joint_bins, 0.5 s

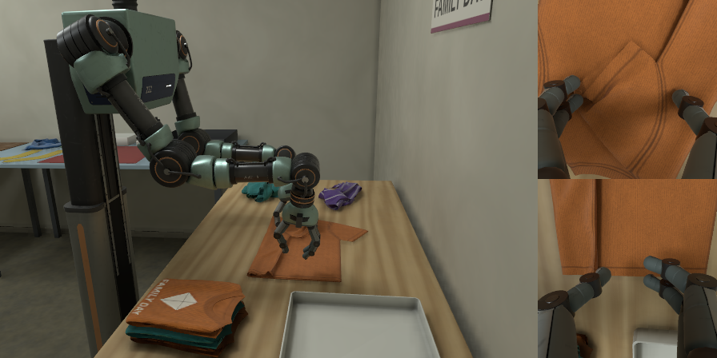R joints 24 -7 68 5 -98 3, 515 -131 77, -12 20 -97, 99 2 -12, 36, tips 0 -27 146, 12 26 147, -12 26 147. L joints 6 -3 81 14 -78 16, 492 153 26, 17 -29 -94, -95 -32 -7, 103, tips 0 61 145, 12 -60 147, -12 -59 147. Torso joints 856. Base. Camera 608 -1136 565, -15 95 -28, 99 15 -3

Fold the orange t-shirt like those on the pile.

128 128 128 128 128 128 74 128 128 128 128 128 128 128 128 128 130 127 144 126 110 133 211 128 128 128 128 128 128 128 128 128 128 128 128 128
